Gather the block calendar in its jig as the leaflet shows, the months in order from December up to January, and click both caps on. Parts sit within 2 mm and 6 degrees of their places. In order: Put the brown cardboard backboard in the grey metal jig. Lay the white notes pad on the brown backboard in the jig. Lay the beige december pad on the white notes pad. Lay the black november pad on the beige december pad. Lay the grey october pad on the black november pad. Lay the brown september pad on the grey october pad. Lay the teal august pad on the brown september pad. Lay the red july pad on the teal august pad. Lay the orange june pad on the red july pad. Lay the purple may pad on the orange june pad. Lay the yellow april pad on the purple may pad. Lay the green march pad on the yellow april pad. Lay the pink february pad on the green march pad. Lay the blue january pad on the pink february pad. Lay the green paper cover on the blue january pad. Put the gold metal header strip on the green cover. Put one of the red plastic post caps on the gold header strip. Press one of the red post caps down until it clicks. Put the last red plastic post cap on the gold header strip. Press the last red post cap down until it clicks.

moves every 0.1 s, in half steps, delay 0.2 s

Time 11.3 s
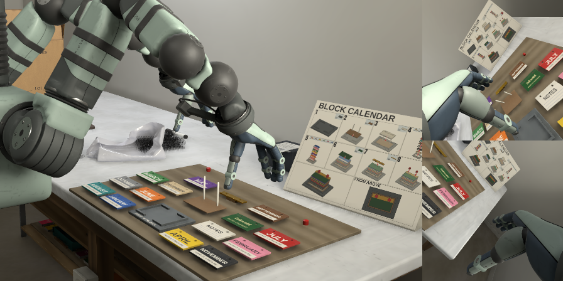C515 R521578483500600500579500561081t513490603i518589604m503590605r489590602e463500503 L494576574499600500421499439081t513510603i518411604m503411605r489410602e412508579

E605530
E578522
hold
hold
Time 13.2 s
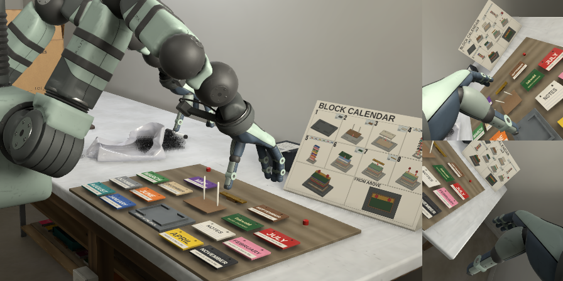C515 R521578483500600500579500561081t513490603i518589604m503590605r489590602e463500503 L494576574499600500421499439081t513510603i520411604m505411605r491467562e412508579

Ri501500500r500493501
Rm501500500r500468497
Ri502500500m502500500r501447476
Rr502453458
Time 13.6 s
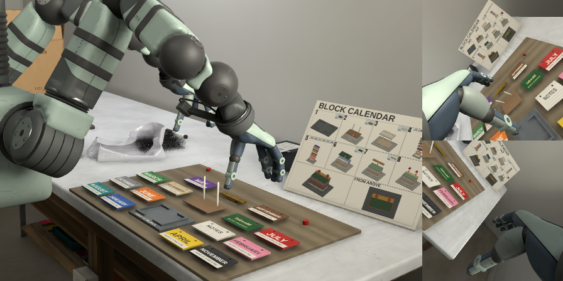C515 R521578483500600500579500561081t513490603i518589604m503590605r489586603e463500503 L494576574499600500421499439081t513511603i520411604m505411605r492467555e412508579

Rr502475461
Rr501494477
hold
Rr500500495
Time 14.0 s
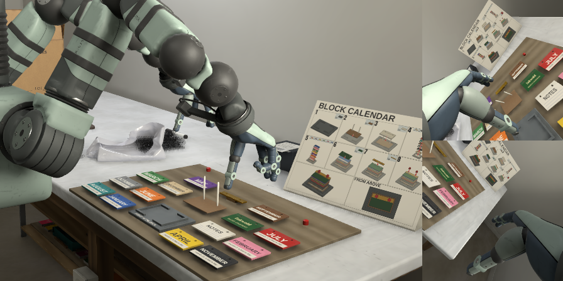C515 R521578483500600500579500561081t513490603i520589604m505590605r491534566e463500503 L494576574499600500421499439081t513511603i520411604m505411605r492467555e412508579

Rr500501496e495496493
Re482486478
Re470480467
Re468480463
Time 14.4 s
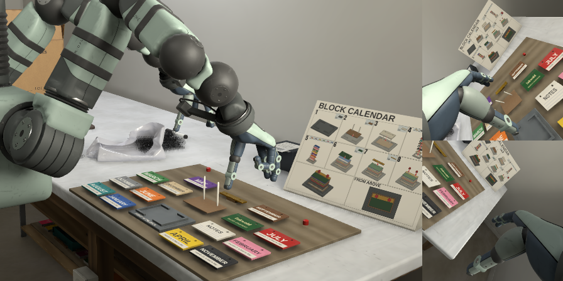C515 R521578483500600500579500561081t513489603i520589604m505590605r492534556e463500502 L494576574499600500421499439081t513511603i520411604m505411605r492467555e412508579

R495500506t500502501i500495501m500498500e475486473 L498502506t500498501i500505501m500502500
R495510526t500506501i500492501m500494500e496500512 L503516522t500495501m500505500
R495522552t500509501m500491500e515516552 L510532543
R495532578i500495500m500495500e516524576 L515548565t500496501m500501500
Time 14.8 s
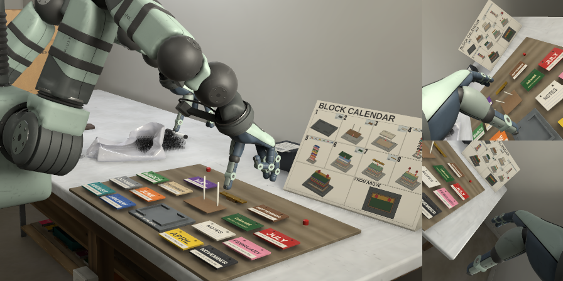C515 R521578484500600500579500562081t513490604i520586605m505589605r492534556e457496496 L494577575499600500421500439081t513510604i520414605m505411605r492467555e412508580

R494538595t500505500i500497500m500495500e507526579 L520558579500500497500t500499500m500501500
R493540596t500505501i500497500e498526574 L520560582m500501500
R492542595501500498500t500501500i501500500m500499500e489524565 L517562579
R490542594i501500500m500499500e488526564 L516566576501500498500
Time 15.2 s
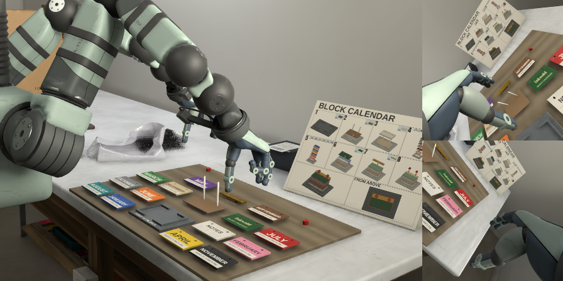C515 R521585497500600500579500561070t513499604i520579605m505582605r492534556e458500509 L498586586499600500421500439078t513505605i520416605m505414605r492467555e415513587

R490542597i500501500m500499500e484528563 L515574568
R492542595i499500500e480520548 L512582550
R494530569e484508523 L507578531500500497500
R495512529e494502508 L500546513
